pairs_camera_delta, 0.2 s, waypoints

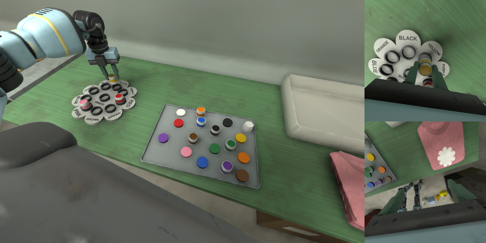R 395 101 217, 0 62 78, 91 33 -26, 110. L -313 -200 657, 0 62 78, 100 -7 5, 33. Base. Head 25 52. Camera 1316, 0 -62 -78

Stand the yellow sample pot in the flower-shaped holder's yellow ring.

R: position x=+0 y=+0 z=+0 | L: position x=+0 y=+11 z=+15 rotation rx=+0.5 ry=-0.3 rz=-0.4 grip=-5
